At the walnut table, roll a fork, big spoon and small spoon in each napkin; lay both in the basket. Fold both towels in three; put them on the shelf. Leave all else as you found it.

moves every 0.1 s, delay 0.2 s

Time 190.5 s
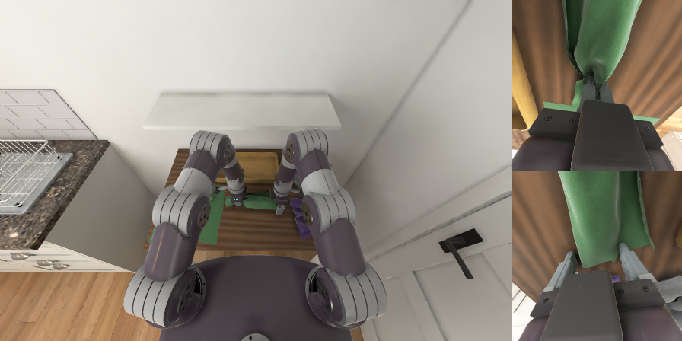C552 R524712360500600500500500600080e529588338 L476708364500600500500500400011e468588336 E500552

hold
R500500499500500500493
R500500500
R500500500500500500496
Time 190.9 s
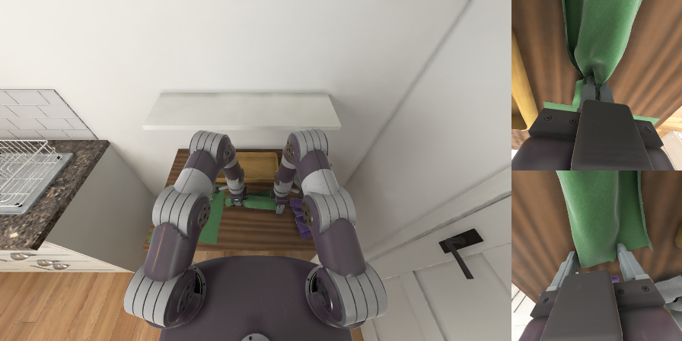C552 R524712361500600500500500600066e529588338 L476708364500600500500500400011e468588336 E500552

hold
hold
hold
R500501499500500500493
hold
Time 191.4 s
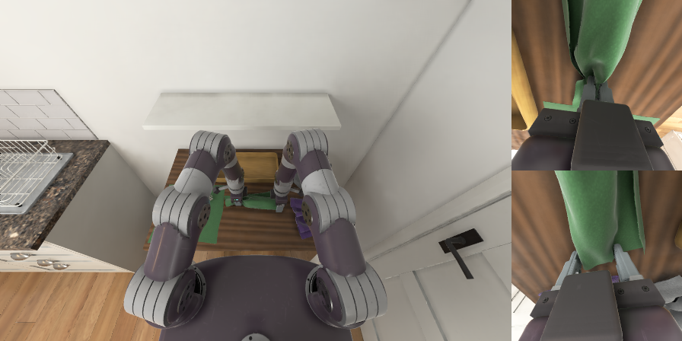C552 R524712361500600500500500600062e529588338 L476708364500600500500500400011e468588336 E500552

R500500499500500500497
hold
R500500499499500500493
R500500500
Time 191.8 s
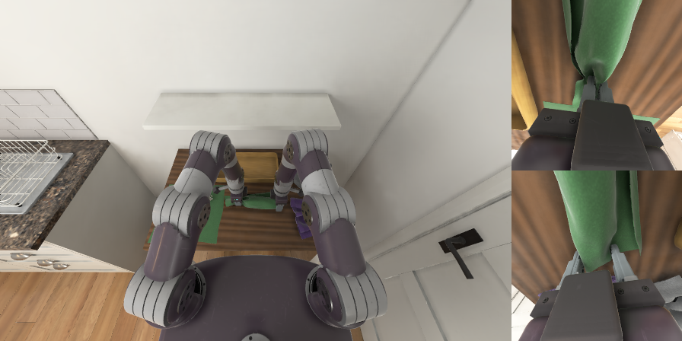C552 R524712361500600501500499600052e529588338 L476708364500600500500500400011e468588336 E500552

R500500500500500500493
R500501500
R500500500500500500497
hold
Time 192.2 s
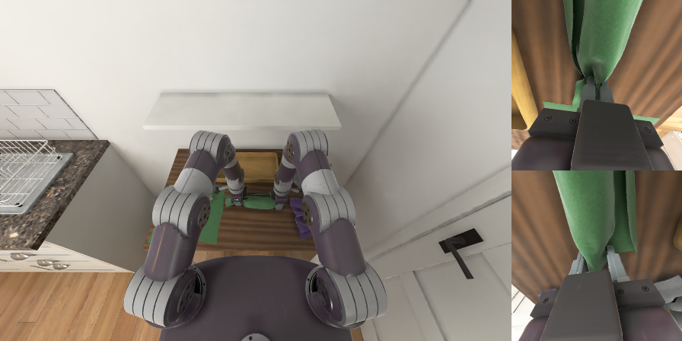C552 R524712362500600500500500600038e529588339 L476708364500600500500500400011e468588336 E500552

R500500499500500500493
R500501499
R500500499499500500497
hold
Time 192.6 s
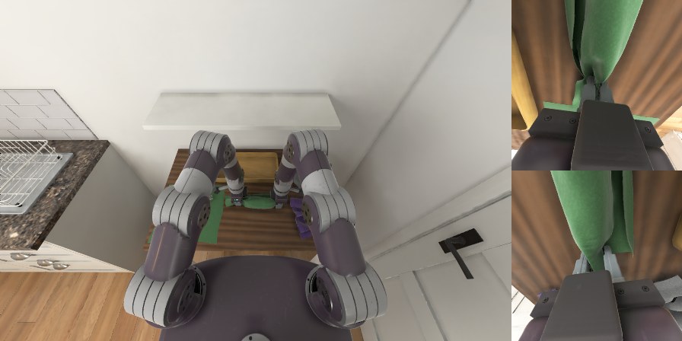C552 R524712362500600501500499600028e529588338 L476708364500600500500500400011e468588336 E500552

R500500499500500500493
R500500500
R500501500500500499493
R501500500
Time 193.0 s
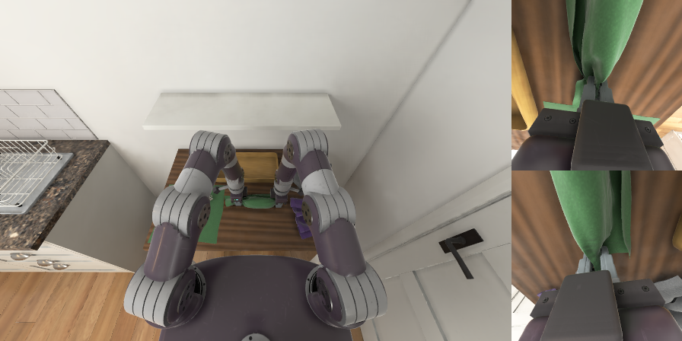C552 R524712362500600500500500600018e529588338 L476708364500600500500500400011e468588336 E500552

R501500500500500500497
R500500500
R500500499500500500497
R500500500
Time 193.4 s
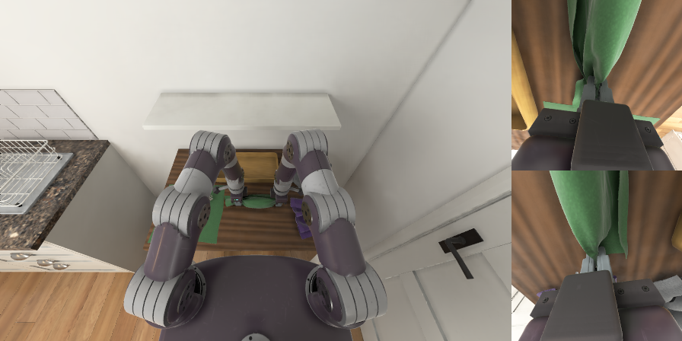C552 R524712362500600500500500600008e529588339 L476708364500600500500500400011e468588336 E500552

hold
hold
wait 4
R500499500500500500497 L500499499500500500496
R500497499 L500497499
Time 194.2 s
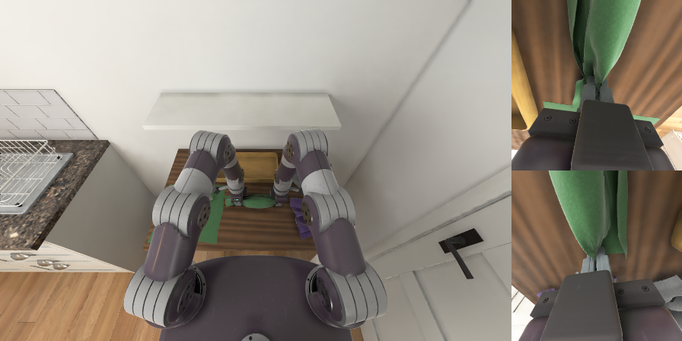C552 R524712363500600500501500600007e529589339 L476708364500600500500500400011e468588336 E500552

R500495499 L500495499
R500492499 L500493499
R500490499 L500491499500500500496
R499489499 L500490499
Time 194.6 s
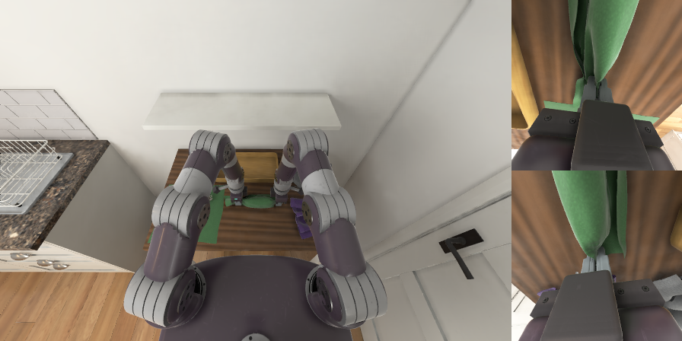C552 R524711362500600500501500600006e529588338 L476707364500600500500500400010e468587336 E500552

R499489499 L500490500
R500489499 L500490500
R500489499 L500490499
R500490499 L500490499
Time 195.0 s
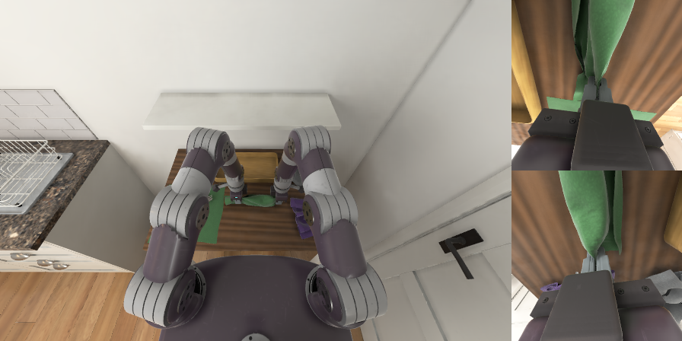C552 R524707362500600500500500600006e529584337 L476704364500600500500500400009e468584335 E500552

R500490499 L500491499
R500491498 L500492499
R500494499 L500494499
R500496499 L500496499
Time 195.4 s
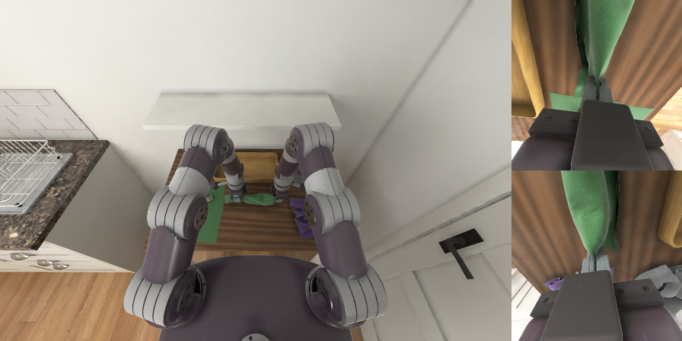C552 R524702362500600500500500600006e529580335 L476700364500600500500500400009e467581333 E500552

R500497499
hold
hold
R499497500 L500496501501500500500
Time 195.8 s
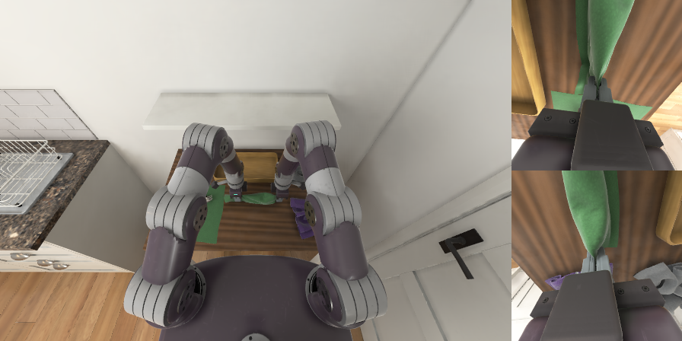C552 R524701362500600500501500600006e529579335 L476698364500600500500500400009e467579333 E500552

R498493502501499500500 L499492503
R497489505503499500500 L497488504502500500500
R496486507504500500500 L496485506504500500500
R495483508504501500500 L496484509505500500500
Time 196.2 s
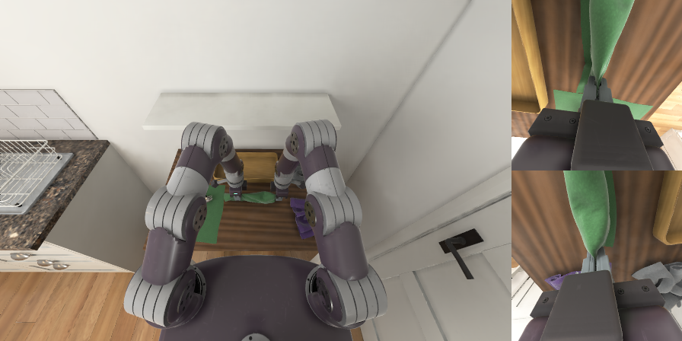C552 R524699363500600501500499600006e529578334 L475696365500600501500501400009e467579332 E500552

R495483510505500500500 L495484512505500500497
R494486514505500500500 L494486514505500500500
R494490516505500501500 L494489516505500500497
R494493519505500500500 L494493519505500500497
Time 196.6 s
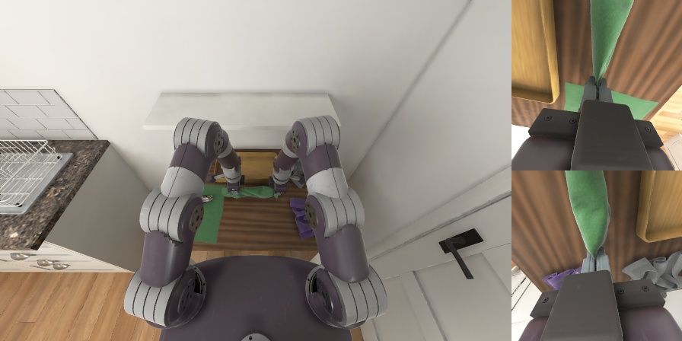C552 R522692368500600508500492600006e529573332 L473690370500600508500508400008e465574330 E500552

R493495520505500500500 L493495520505500500500
R493496521505500500500 L493497520505500500497
R493497521506500500500 L493497521506500500497
R493497521506500500500 L493497522506500500497
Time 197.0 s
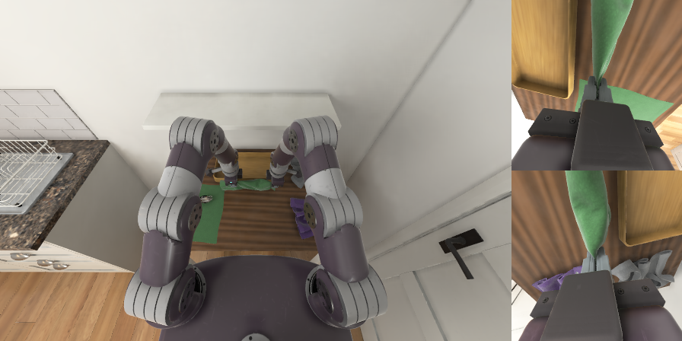C552 R519690377500599515500485599006e527573331 L470687379500599515500515401008e463573331 E500552

R493497521505500500500 L494497521505500500497
R495498522505500500500 L495498521505500500497
R496500522506500500500 L496500522506499500497
R497502521506500500500 L497502522506499500497
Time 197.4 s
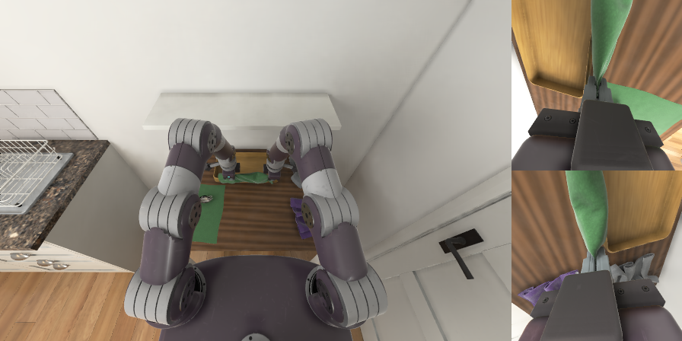C552 R516689387500597522500478597006e526576333 L468687389500597523499523403008e461576333 E500552

R498503521506500501500 L498503521505500500497
R499503521505500501500 L499504521505500500497
R500504521505500500500 L500505521506500500497
R501506521506500500500 L501505521506500500497
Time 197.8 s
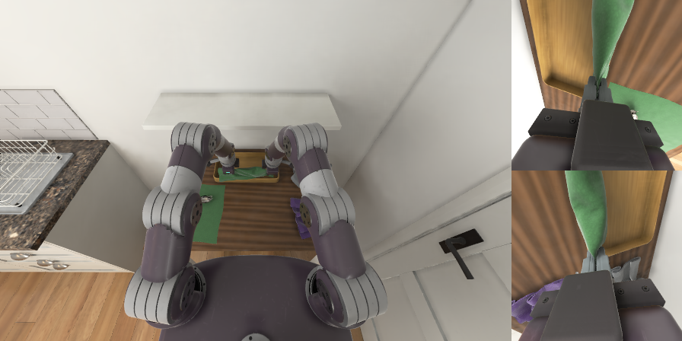C552 R515691396500595530500470595006e526581335 L466688398500595530500530405008e460580335 E500552

R501507520506500500500 L500506520505500500497
R500509518505500500500 L500509518505500500497
R500510517505500500500 L500511517505500500500
R501511515505500500500 L500511515505500500500
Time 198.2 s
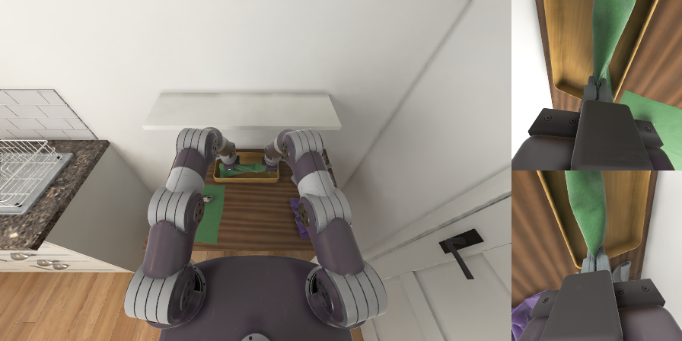C552 R515694406500593537500463593006e526588338 L466692408500593537500537407008e460587338 E500552

R501510512504500500500 L500510512504500500500
R500507508503500500500 L500508508503500500497
R500504505503500500500 L500505504503500500500
L500501501
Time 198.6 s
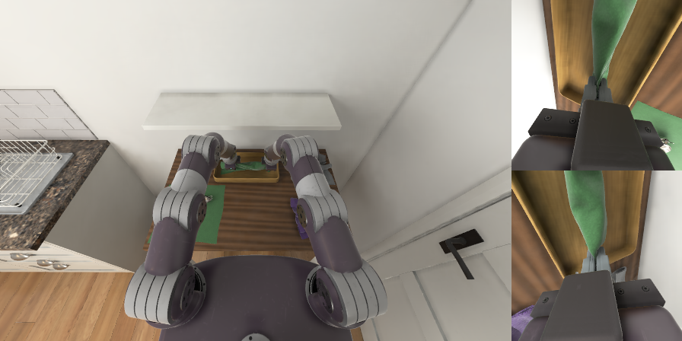C552 R515699412500591542500458591006e526596340 L466697414500591542499542409008e460595340 E500552

R500500499 L500499499501500500497
hold
hold
hold
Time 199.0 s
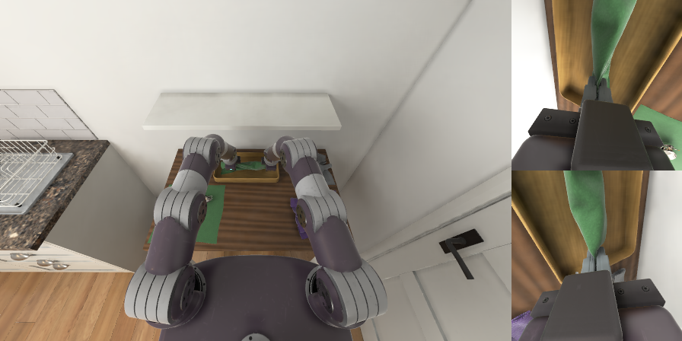C552 R515700414500590544500456590006e526598340 L466698416500590544499544410008e460597341 E500552

hold
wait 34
R501499500 L501500500
R501500501501500500500 L501500502
R500501502502500500500 L500501503501499499500
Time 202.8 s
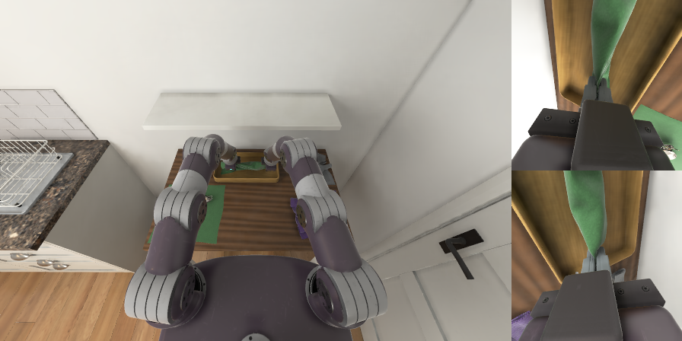C552 R515700414500590544500456590006e526598340 L466698416500590544499544410008e460597341 E500552

R500501503502500500500 L500501503502499499500
R500501503502500500500 L500501504502500500500
R501502503502500500500 L500501504502500500500
R501502503502500500500 L500502504502500500500
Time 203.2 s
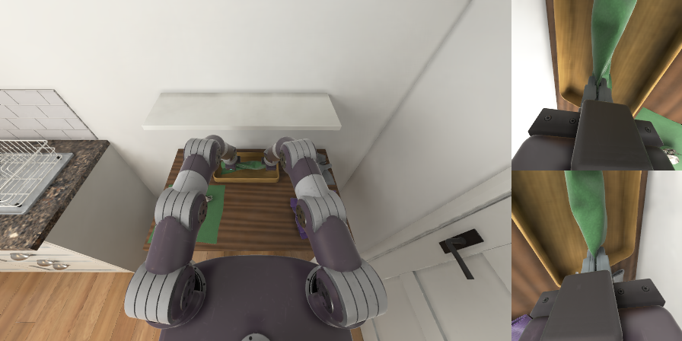C552 R515701415500589545500455589006e526600341 L466699417500589545500545411008e460599341 E500552

R500501504502500500500 L500502503502500500500
R500501504502500500500 L500501503502500500500
R500502503502500500500 L500501504502500500497
R500501503502500500500 L501502504502500500500
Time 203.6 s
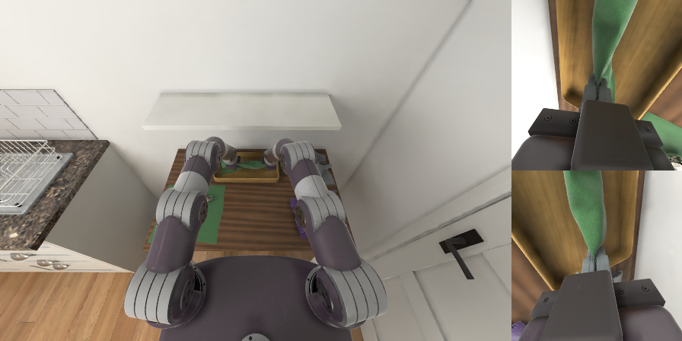C552 R515702417500588548500452588006e526602341 L466700419500588547500547412008e460601342 E500552

R500501504502500500500 L500502504502499500500
R500502504502500500500 L500501504502499500500
R500502504503500500500 L500502504502500500500
R500501504 L500502504502500500500
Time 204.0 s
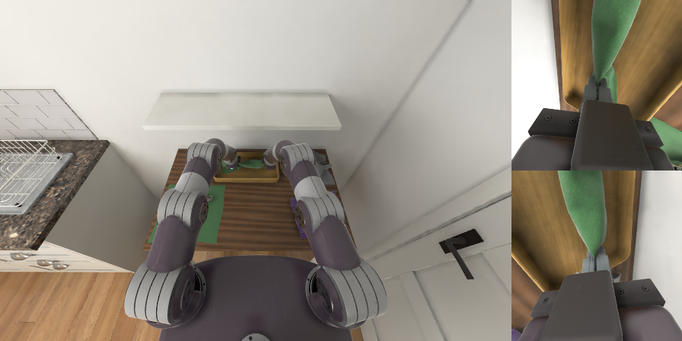C552 R515703420500587550500450587006e526605341 L466701422500587549500549413008e460604342 E500552

R500501503502500500500 L500502504502500500500
R501501503502500500500 L500501505502500500500
R501501503502500500500 L500501504502500500500
R500501504502500500500 L500501504502500500500
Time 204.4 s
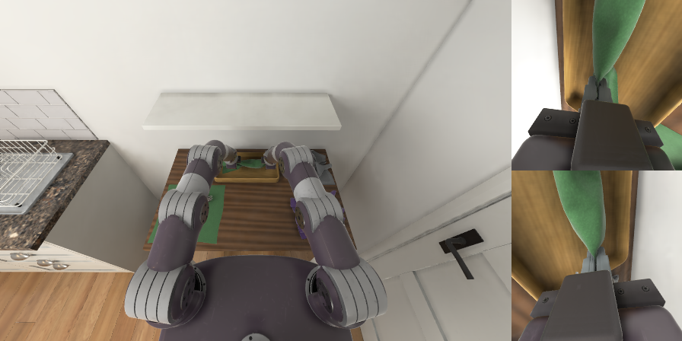C552 R515705422500585552500448585006e526608342 L467703424501586552500552414007e459606342 E500552

R500501504502500500500 L500501505502500501500
R500502504502500500500 L500501505502500501500
R500501504503500500500 L500502504502500500500
R500501503 L500501504503499500500
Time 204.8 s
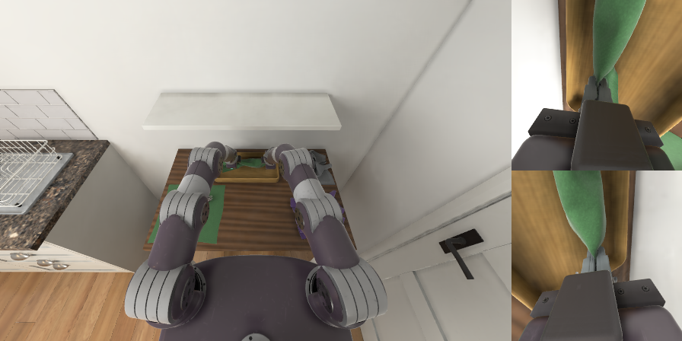C552 R515706424500584554500446584006e526610342 L466703426501584554500554416007e459609343 E500552

R500501503502500500500 L500501504
R501500502 L500501503
L500500501501500500500
R500499499
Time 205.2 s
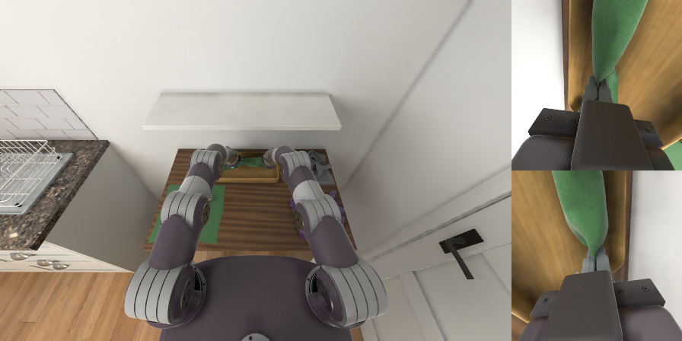C552 R515707427500582557500443582006e526613342 L467705429500583556501556417007e459612343 E500552

hold
hold
hold
hold
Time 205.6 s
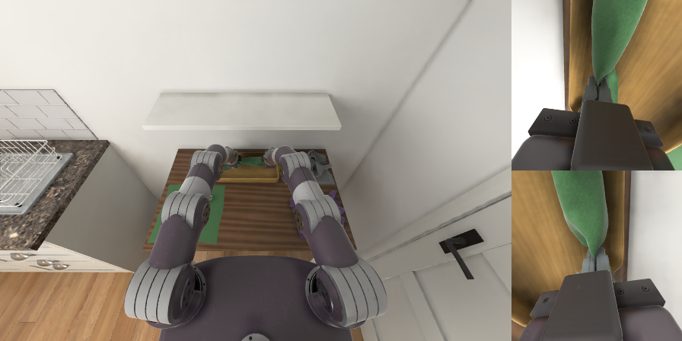C552 R515707427500582557500443582006e526614342 L466705429501582557501557418007e459613343 E500552

hold
R500499496
hold
hold
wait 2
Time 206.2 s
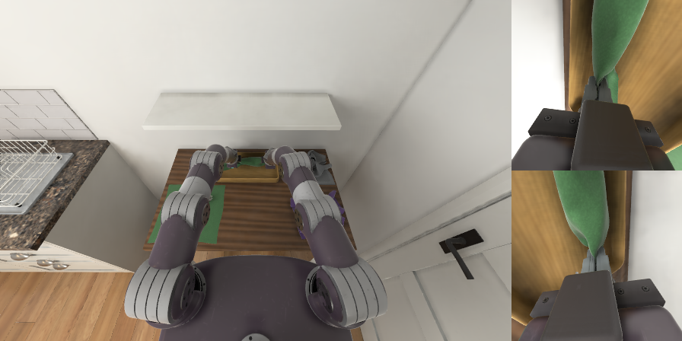C552 R515707427500582557500443582006e526614342 L467705429501582557501557418007e459613343 E500552

R501498498501501500508 L500498499500500501508
hold
R500497498500500501511 L500497499501500501510
R500497498 L500497498
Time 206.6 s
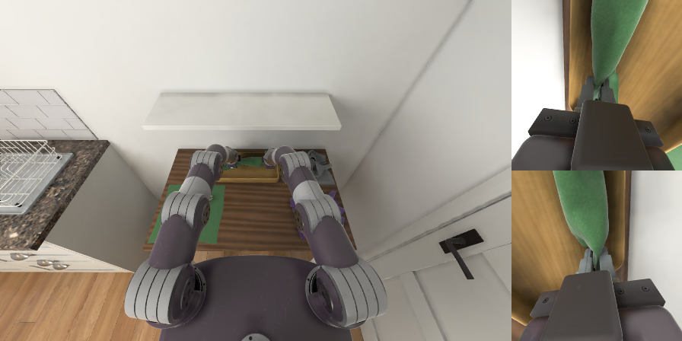C552 R515707427501582558500442582014e526614342 L466705429500582557500557418015e459613343 E500552

R500497498500500500504 L500497498501500501505
L500498497
hold
hold
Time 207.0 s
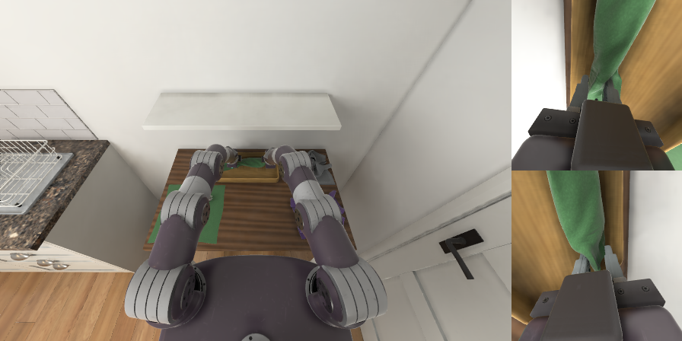C552 R515706427500582557501443582030e526613342 L466704429499582557500557418030e459612343 E500552

hold
R500496495 L500496496
R500492493 L500492494499500500500
R500488489499500500500 L500488490498500500500
R500485486498500500500 L500485487498500499500
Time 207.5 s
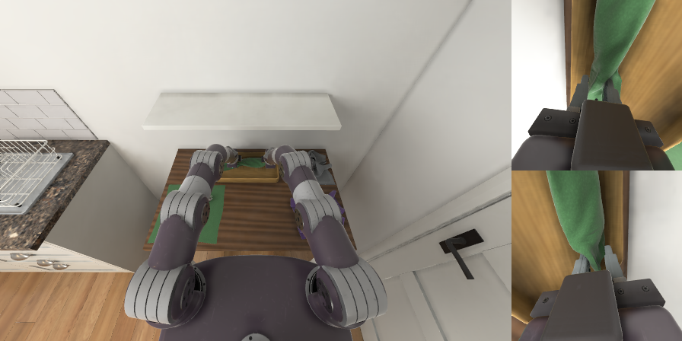C552 R515706427500582557501443582030e526612342 L466704429499582558500558418030e460611342 E500552

R500483483497500500500 L501483483497500499500
R500483480496500500500 L501483480496500500500
R500485476494500500500 L501485477494500500500
R501488474493500500500 L500487476493500500500
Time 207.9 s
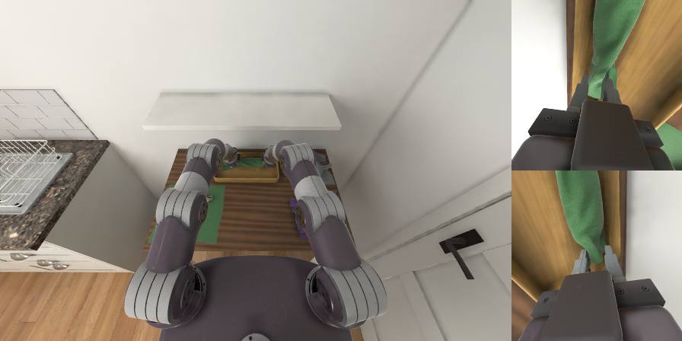C552 R515700422500583555500445583030e526603341 L466698424500584555500555416030e459602341 E500552

R500489474492500500500 L500488474492500500500
R500490473491500500500 L501489473491500500500
R500491472490500500500 L501491473490500500500
R500492471490500500500 L501492473490500500500
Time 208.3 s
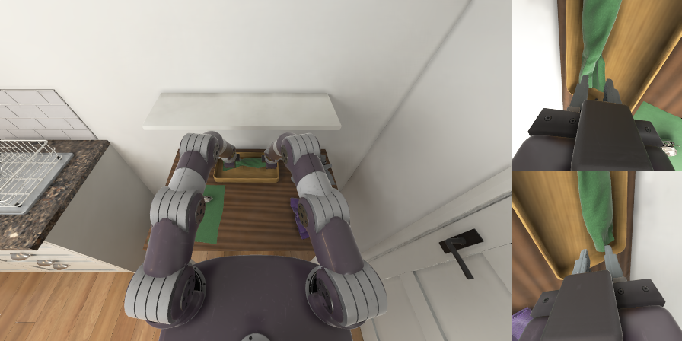C552 R515694413500588547501453588030e526592339 L466692415500588547500547412030e459591339 E500552

R500494471489500500500 L501493472490500500500
R500495472489500500500 L500494471489500500500
R500496472489500500500 L500495471488500500500
R500497471489500500500 L500496472488500500500
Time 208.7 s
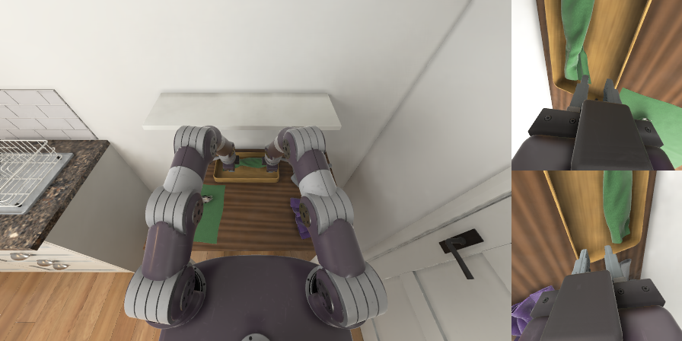C552 R515691401500594534501466594030e526584336 L466689404500594534500534406030e459584337 E500552

R500497473489500500500 L501497474489500500500
R500498476490500500500 L501497477491500500500
R500499482492500500500 L501498482493500500500
R500499488495500500500 L500499488495500500500
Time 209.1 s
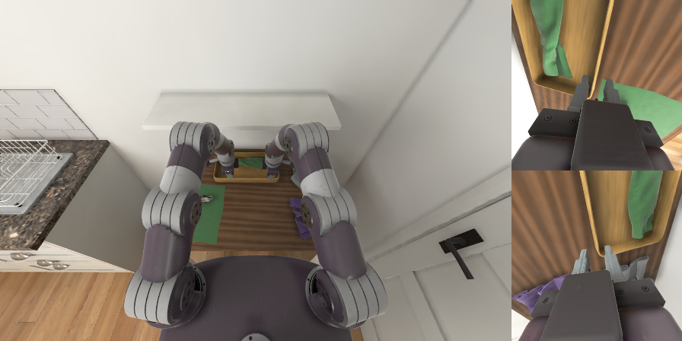C552 R515689390500598519501481598030e526580334 L466687392500598518500518402030e459579335 E500552

R500498494 L500499494
R500499497
hold
hold
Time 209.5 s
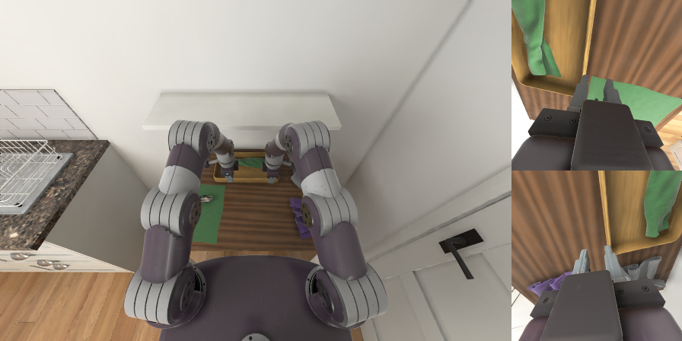C552 R515689385500599511501489599030e526579334 L466687387500599511500511401030e459578334 E500552

hold
hold
R500499500
hold
R500499500
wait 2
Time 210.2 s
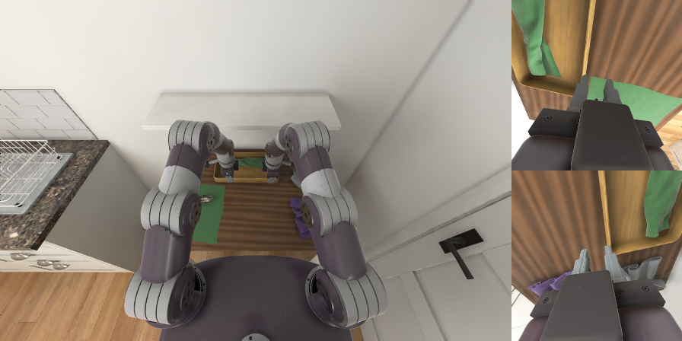C552 R515689385500599511501489599030e526579334 L466687387500599511500511401030e459578334 E500552

hold
B500503500
B499511500
B498522500
B497533500
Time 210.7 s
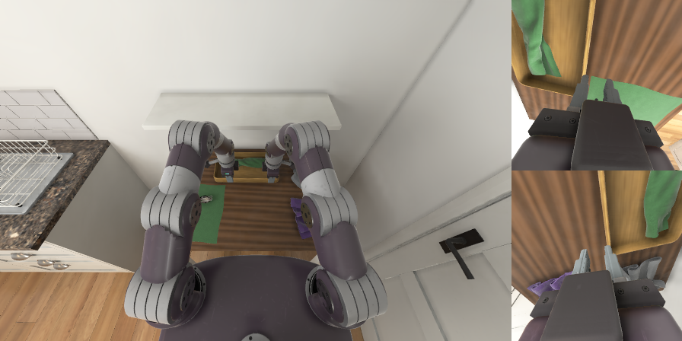C552 R514689385500599511501489599030e525579334 L466687387500599511500511401030e459578334 E500552

L495499498 B497543500
B496552500
B496558500
R500499499 B496562500
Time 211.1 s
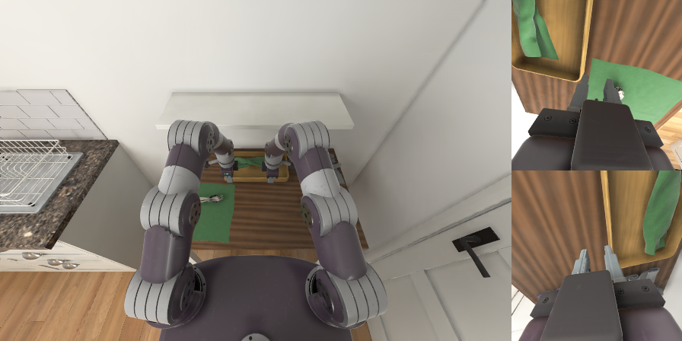C552 R514689385500599511501489599030e528579334 L465687387500599511500511401030e461578334 E500552

B495564500
B495565500
B495562501
B495558501
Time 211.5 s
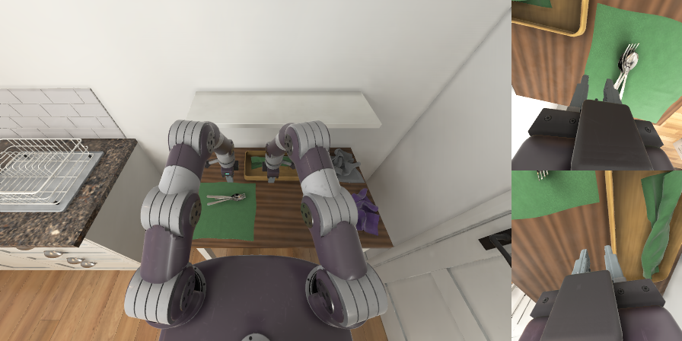C552 R515689385500599511501489599030e529579334 L466687387500599511500511401030e463578334 E500552

B496551500
B497543500
B498533500
B498522500
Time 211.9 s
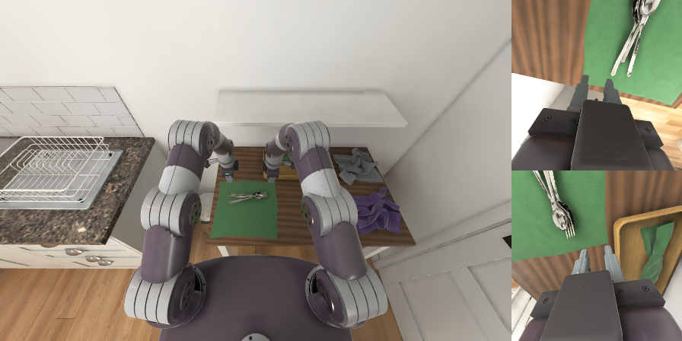C552 R516689385500599511501489599030e530579334 L467687387501599511500511401030e463578335 E500552

B499510500
hold
hold
hold
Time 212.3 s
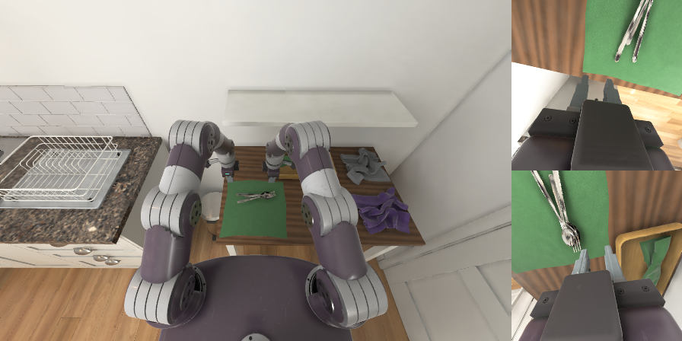C552 R516689385500599511501489599030e528579334 L467687387500599511500511401030e461578334 E500552

hold
hold
hold
hold
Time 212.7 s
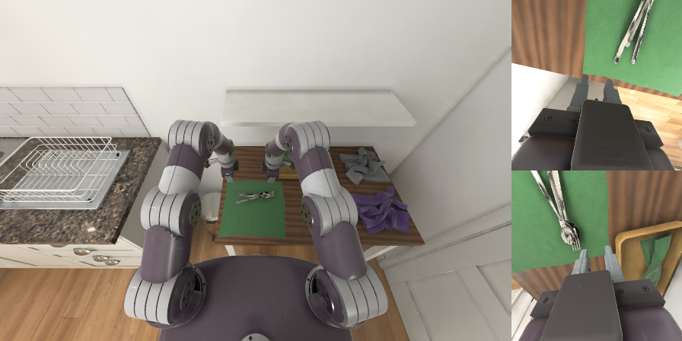C552 R515689385500599511501489599030e526579334 L466687387500599511500511401030e459578334 E500552

hold
R501501500 L501501500
R500503502499500500497 L502504502499500500497
R499506503497500500500 L503508505497500500500
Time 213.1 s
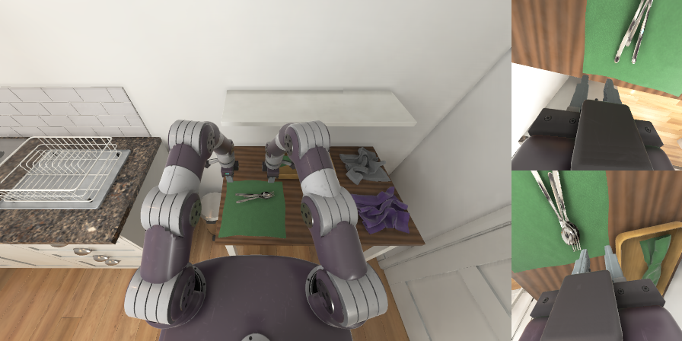C552 R515689385500599511501489599030e526579334 L466687387500599511500511401030e459578334 E500552

R500508504496500500500 L504511507497500500497
R501510507496500500500 L505513509497500500500
R500511508496500500496 L506514509496500500500
R500511507496500500500 L506513508496500500500
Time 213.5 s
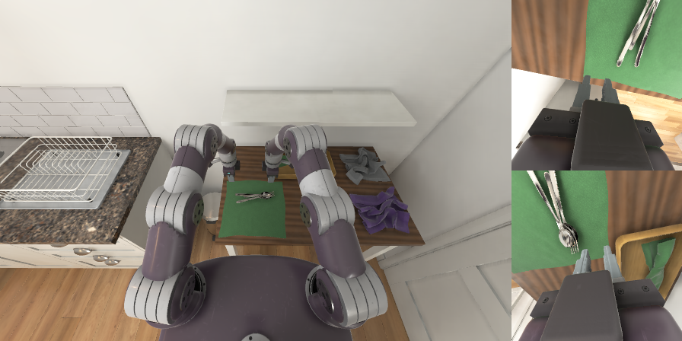C552 R515692387500600507501493600027e526583336 L468691390500600507500507400025e460583337 E500552

R500509505497500500500 L504511507497501500497
R500506504498500500500 L503508506498501500500
R500503502 L502505503499500500500
L501502500
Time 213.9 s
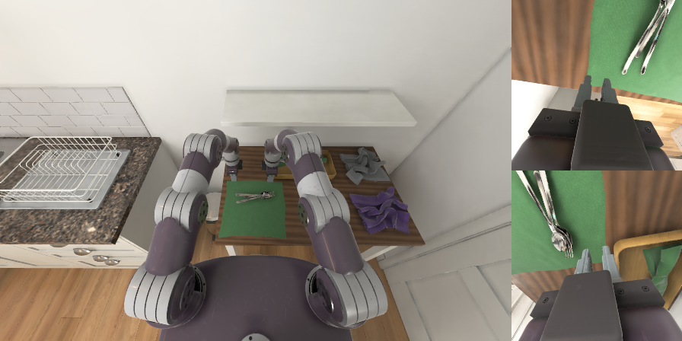C552 R514697390500600501501499600023e526592339 L470697393500600501499501400022e461593340 E500552

R500500499
hold
hold
R500501500 L500501500
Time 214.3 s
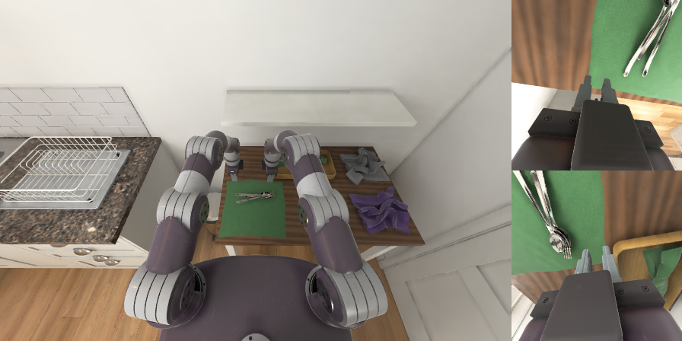C552 R514698391500600500501500600023e526594339 L470698394500600500499500400022e462596341 E500552

R500504501 L500504501
R500508502 L500507501
R500511503 L500509502
R500512504500499500500 L500510503
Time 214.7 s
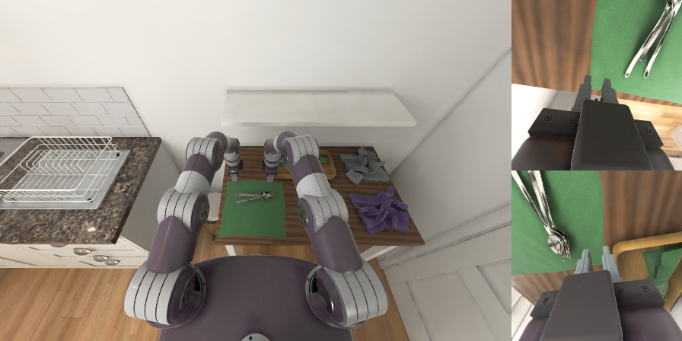C552 R514699391500600500501500600023e526595340 L470699395500600500499500400022e462598341 E500552

R500514503 L500512502
R500514502500500500500 L500512501
R500512501 L500511501
R500510501 L500509500
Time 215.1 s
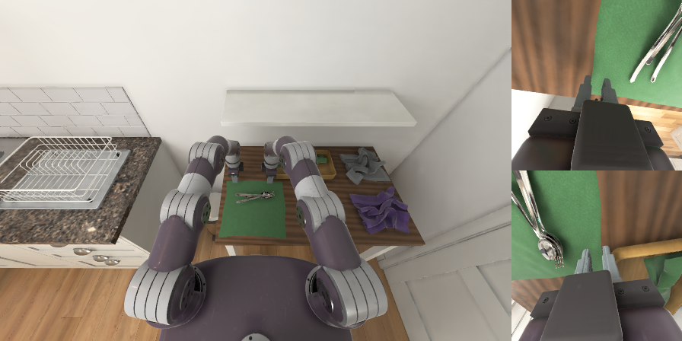C552 R514706393500600500500500600023e526602341 L470705396500600500499500400022e462603342 E500552

R500508500 L500508499
R500505499 L500506499
R500504499 L500503499
hold
